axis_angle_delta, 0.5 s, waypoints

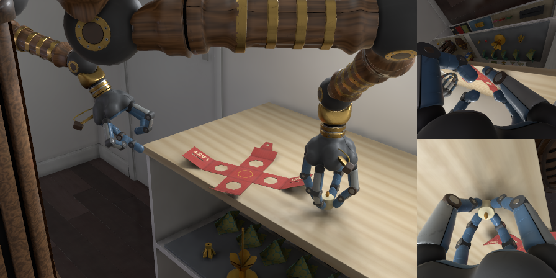R 634 -284 40, 0 0 -100, -23 97 0, 32, tips 0 -27 178, 26 0 179, 0 25 179, -26 -1 179. L 376 183 100, 26 -51 -82, -38 72 -57, 15, tips 0 0 179, 34 0 132, 0 -34 132, -34 0 132. Base. Camera -297 -961 725, 57 71 -42, 77 -64 -2

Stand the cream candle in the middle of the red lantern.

right position: -0.6 8.3 4.7; gripper: 1.7; thumb: 0.0 0.7 -0.4; index: -1.3 -0.1 -0.6; middle: 0.0 -1.1 -0.5; ring: 1.2 0.0 -0.6
left position: 0.0 0.0 0.0; gripper: 1.5; thumb: 0.0 0.0 -0.1; index: 0.0 0.0 0.0; middle: 0.0 0.0 0.0; ring: 0.0 0.0 0.0
base: 0.0 0.0 0.0
